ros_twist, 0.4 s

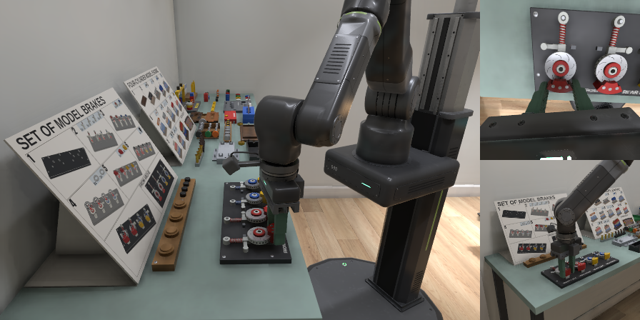R 538 177 41, 0 0 -100, -28 -96 0, 38. Base. Camera 825 612 405, -40 -83 -38, -90 43 0

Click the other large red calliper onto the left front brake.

twist: {linear: {x: 0.001, y: 0.000, z: -0.008}, angular: {x: 0.00, y: 0.00, z: 0.00}}
gripper: {position: 0.029}
cmd_vel: {linear: {x: 0.000, y: 0.000}, angular: {z: 0.000}}
